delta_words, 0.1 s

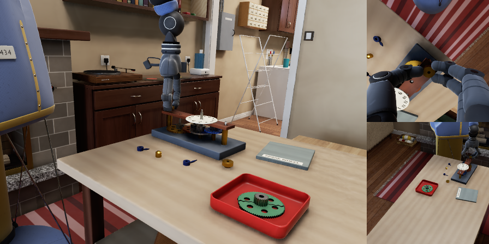R -36 193 881, 1 100 0, 9 0 100, 15, tips 0 -20 158, 15 16 159, -15 18 159. Camera 278, 1 26 97, 100 -4 0

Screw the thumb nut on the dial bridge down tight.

R right 0 tipaway 1 cw 24 close 15t500505498i500496498m500495498
